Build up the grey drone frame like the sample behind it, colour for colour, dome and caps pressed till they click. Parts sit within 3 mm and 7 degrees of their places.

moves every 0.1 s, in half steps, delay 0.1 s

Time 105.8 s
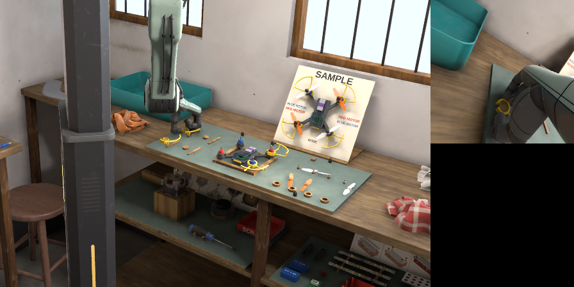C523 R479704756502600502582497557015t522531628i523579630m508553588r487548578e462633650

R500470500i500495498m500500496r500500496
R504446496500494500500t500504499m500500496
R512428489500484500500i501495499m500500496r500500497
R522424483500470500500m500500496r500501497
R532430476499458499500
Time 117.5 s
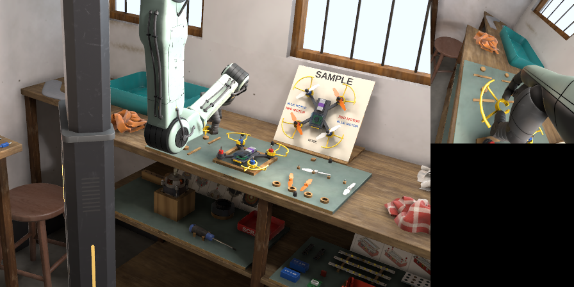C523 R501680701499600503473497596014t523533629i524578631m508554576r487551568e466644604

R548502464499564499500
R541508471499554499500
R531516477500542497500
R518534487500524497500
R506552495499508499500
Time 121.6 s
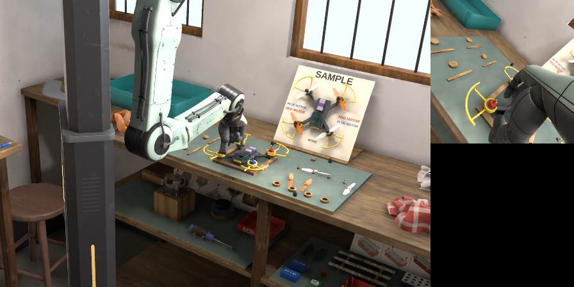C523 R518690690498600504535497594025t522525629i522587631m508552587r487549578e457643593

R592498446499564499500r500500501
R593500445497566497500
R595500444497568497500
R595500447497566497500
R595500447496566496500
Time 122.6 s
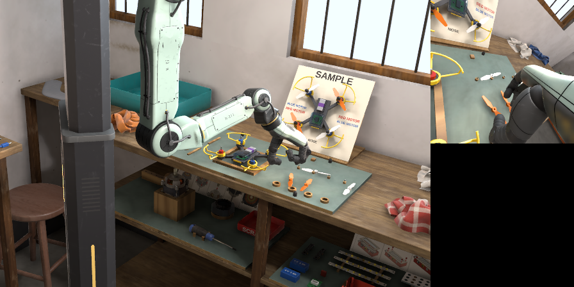C523 R564690662501600502600498509025t522526629i522587631m508552589r487549579e465644603

R507512496497506497500
hold
R500500500
hold
hold
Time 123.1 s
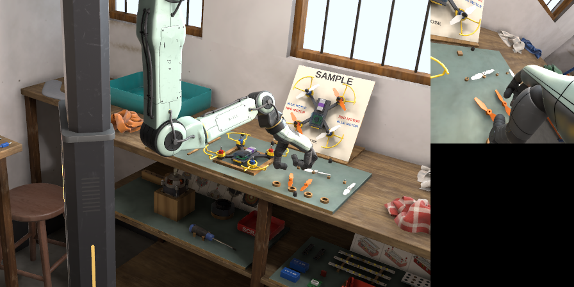C523 R567693661503600500600497502025t522526629i522587631m508552589r487549579e467644604

R500504500t500503500i500496500
R500508503t501505500i501495500
R500512506t500504500i500495500
R500518506500498500500t500503500i501495500
R500522506i501495500
R500524508t500502500
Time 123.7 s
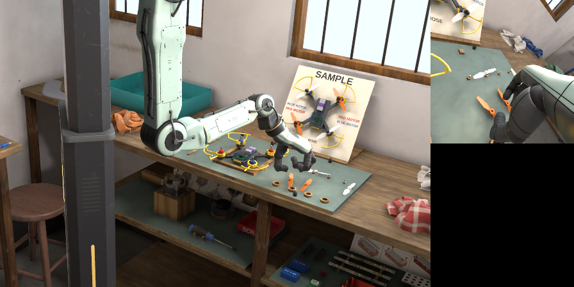C523 R567696662503600500600497503017t522531629i523581631m508552589r487549579e467644604

R500526506t500502500
R500526503t500503500
R500520500t500499500i500499500
R500510500t500501499i500496499m500500498r500500499
Rt500502500i500499500m500500501r500500501
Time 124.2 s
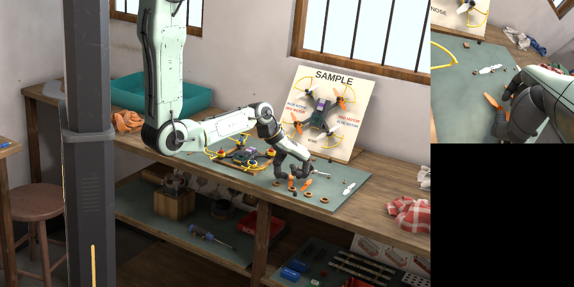C523 R567703663503600500600497503012t522534629i524578631m508552589r487549579e467644605

Rt500502499i500498499m501500500r500499500
R500500500t500502500i500502500m500500501r500500501
hold
Ri500499501
Rt500504500i500496500
Rt500504500i500495500
Rt500504500i501495500
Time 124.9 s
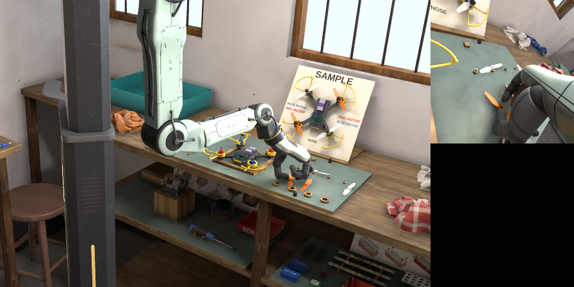C523 R567703663503600500600497503007t522537628i524574631m508552589r487549580e467644605

Ri501495500
Ri501495500
Rt500502500i500495500
Rt500503500i500495500
Rt499504500i500495500
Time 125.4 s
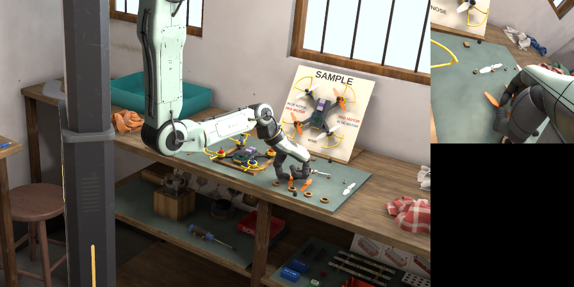C523 R567703663503600500600497503000t523541629i525567631m508552589r487549580e467644605

Rt500501500i500499500
Rt500502498i500498498m500500499r500500499
Rt501503498i501496497m500500496r500500496
R500498500500498500500
R491480502t501505498m500500496r500500496
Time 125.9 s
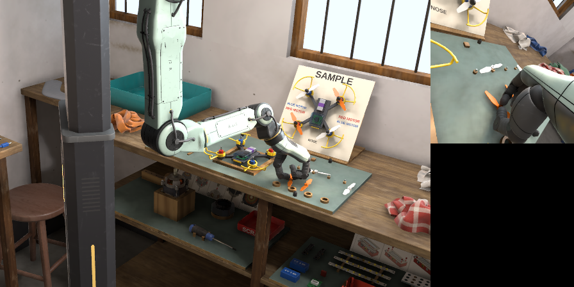C523 R567703663503600500600497503000t522541629i525566631m508552586r487549577e467644605

R478460512500496500500t500505498m500500496r500500497
R453440526500490500500m500500496r500500497
R429428540500486500500m500500496r500500497
R411432551500482500500m500500496r500501497
R400448556500480503500
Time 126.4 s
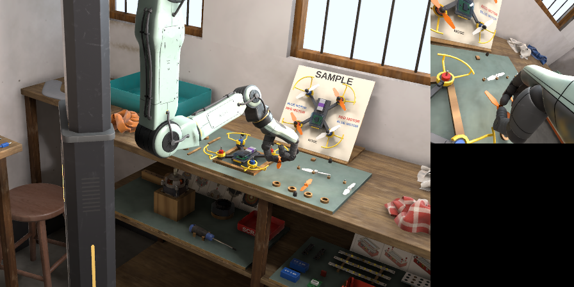C523 R554688670504600500599496512000t522541629i525566631m508553581r487549573e464644601

R397472559500480503500m500501498r500501497
R397492559500480503500
R397500559500478503500
R400504556500478503500
R408510551501482504500
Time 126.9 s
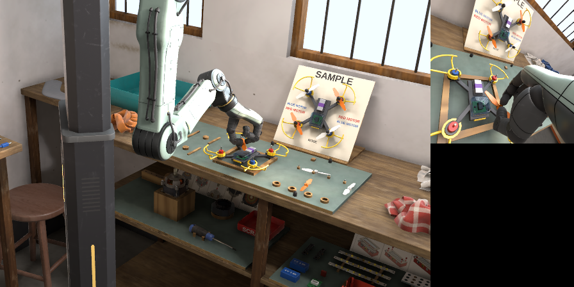C523 R526683685504600500595496531000t522541629i525566631m508553578r487550569e462643595

R423514543501484504500
R452518527
R477518513501494501500
R491512505
hold
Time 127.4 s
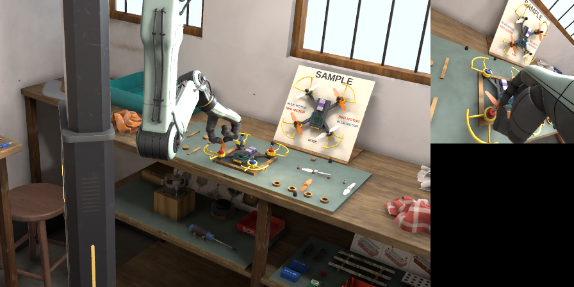C523 R511687693504600501591496540000t522541629i525566631m508553578r487550569e464643594

R501502501500500503500
hold
hold
hold
R499500499
hold
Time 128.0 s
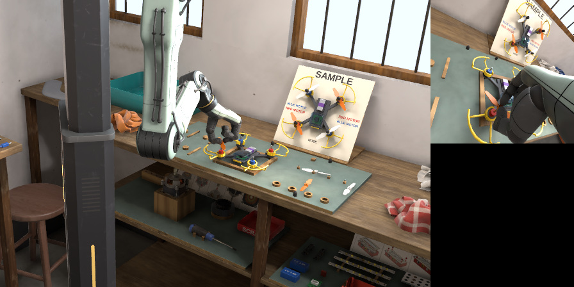C523 R511687694502600501591498540000t522541629i525566631m508553578r487550569e464643594

hold
hold
R500502500500498500500
R501506501501494501500
R501510501501492501500
R499510501
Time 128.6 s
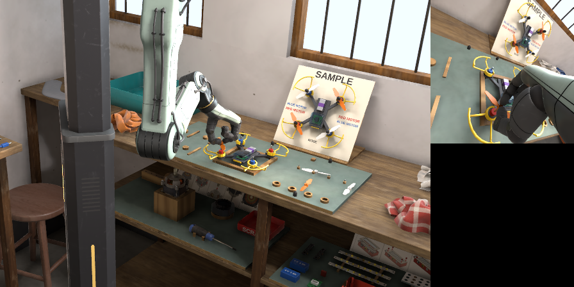C523 R511688694502600501590498543000t522541629i525566631m508553578r487550569e464643593

R500508500
R500508500
R500510500
R500510500
R500510500
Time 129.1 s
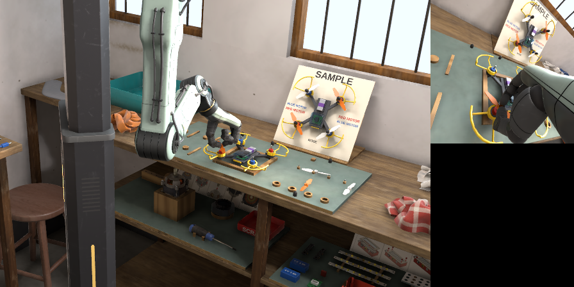C523 R511691694502600501590498544000t522541629i525566631m508553578r487550569e463643593

R500510500
R500508500
R500504500
hold
hold
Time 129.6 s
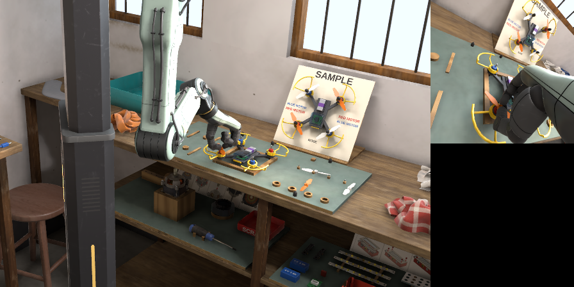C523 R511693694502600502590498544000t522542629i525566631m508553578r487550569e463643593

Rt500503499i500497499r500501500
R500500500t500501500i500499500r500501500
Rt500499500i500501500r500499500
Rr500499500
Rt500498500i500502500
R501498499t500498500i500503500m500500501r500500501
R507484493500502500500t500495500i499507500m500499506r500499505
R519468488500506500500t500493501i499509500m500499508r500499507
R544460474500516500500t500495500m500499508r500499507
R569460457500524500500t500499500m500500505r500500505
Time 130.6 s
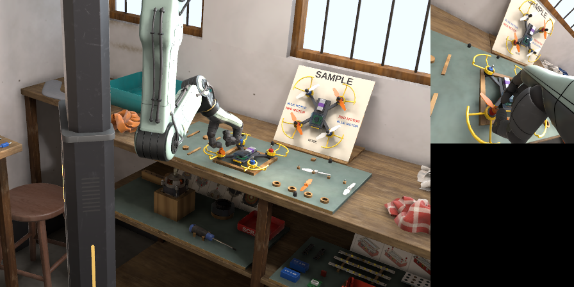C523 R513689692502600502591498542007t522536629i524573631m508552583r487549574e463643593

R588474445499528499500m500500503r500500503
R596490440499532499500r500500502
R599498437499534499500m500500501
R601500436499534499500
R601502436497532497500
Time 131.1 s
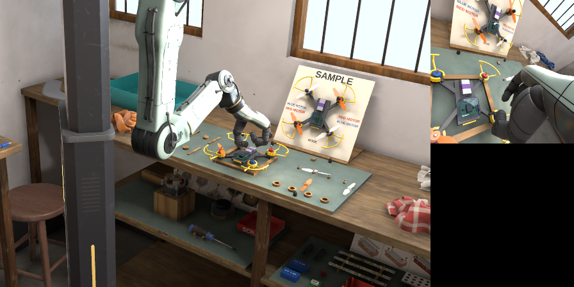C523 R537683678501600501599499516010t522535629i524577631m508552589r487548579e462643596

R601502438497532497500
R601502438497534497500
R599506437497534497500
R591524442497530497500
R577540451497526497500
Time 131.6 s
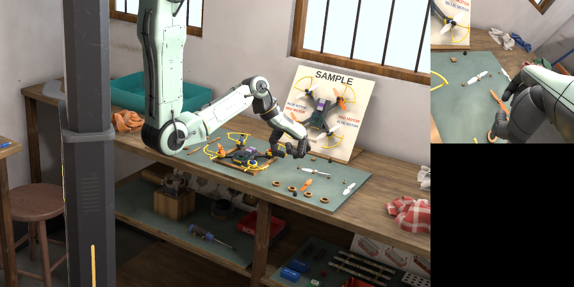C523 R565684660501600500599499485010t522535629i524577631m508552589r487548579e469644606

R553540469500518497500
R526532484500508497500
R509520495
R501508499499502499500
hold
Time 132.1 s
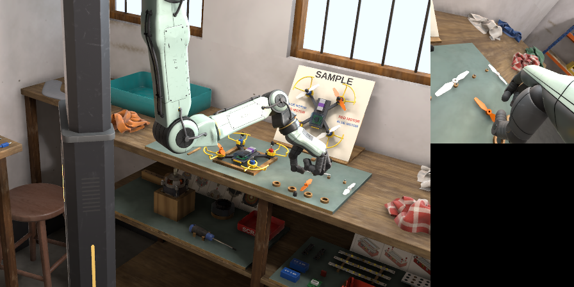C523 R577693652502600500596498472010t522535629i524577631m508552589r487548579e474643609

hold
hold
R500516506
R502534511499500499500
R504540510
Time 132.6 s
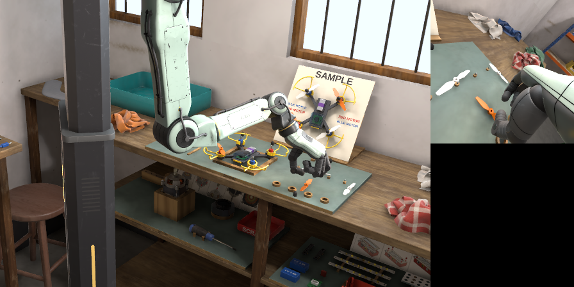C523 R577696653502600499596497471010t522535629i524577631m508552589r487548579e474643610

R501538507
R500526503
R500514500
hold
hold
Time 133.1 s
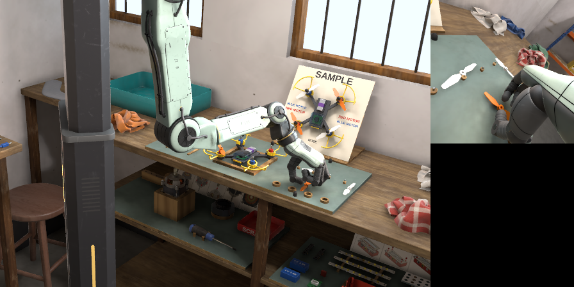C523 R578703654503600499596497471010t522535629i524577631m508552589r487548579e475643610

hold
Rt500503500i500496500
Rt500505500i500494500
hold
Ri501494500
Ri501494500
Rt500501500i501494500
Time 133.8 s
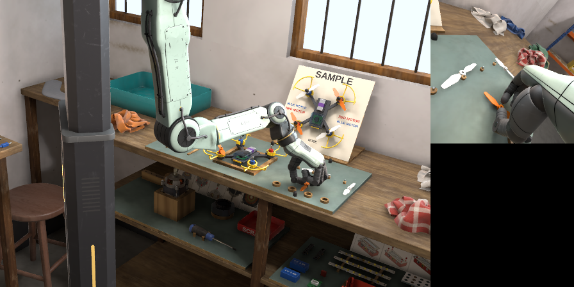C523 R578703654503600499596497471003t522540629i524571631m508552589r487548579e475643610

Rt500503500i500494500
Rt500504500
Rt500500499i500499499
Rt501503498i501497497m500500499r500500499
Ri501495496m500500496r500500496
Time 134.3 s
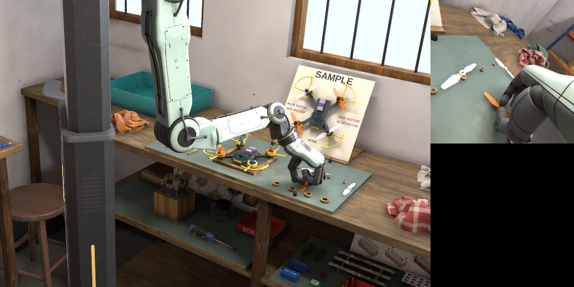C523 R578703654503600499596497471000t522541629i525566632m508552589r487548579e475643610

Rt501505498i501495498
R498490504500498500500t500505498m500500496r500500496
R494470514500494500500m500500496r500500497
R483448535500484500500m500500496r500500497
R469430564500472500500m500500496r500501497
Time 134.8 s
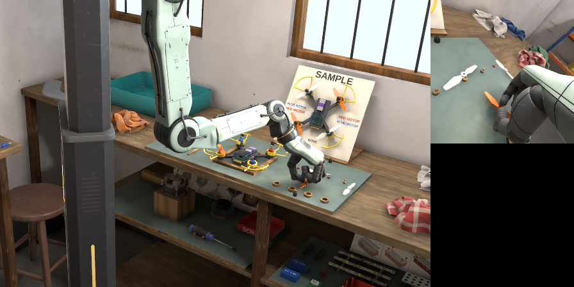C523 R577700656503600499596497473000t522541629i525565632m508552584r487548574e475643610

R456430586500462500500
R450442599499456501500m500501497r500501498
R445462606500454503500
R447484608501454501500m500501498r500501498
R450500602501456501500
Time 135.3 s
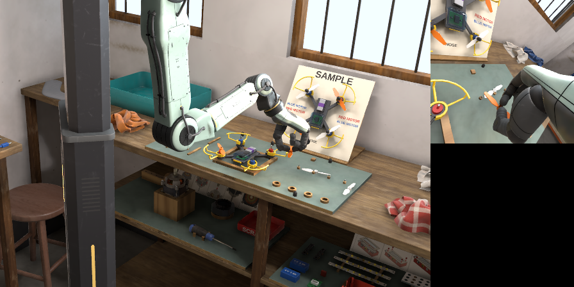C523 R565684679504600499600496508000t522541629i525565632m508553579r487550571e474643612

R455510590501460501500
R466516566501470501500
R481518539501482501500
R494516517
hold
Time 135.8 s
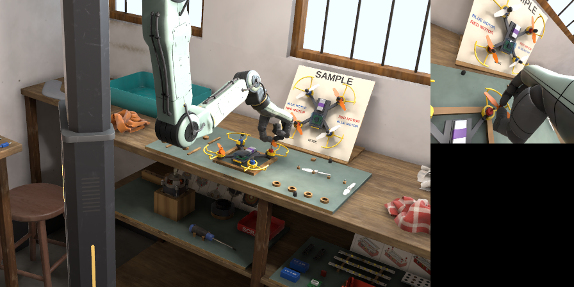C523 R555687700504600500592497539000t522541629i525565632m508554578r487550569e475643616

R500502500503498500500
hold
R500502500501500501500
hold
R500500500
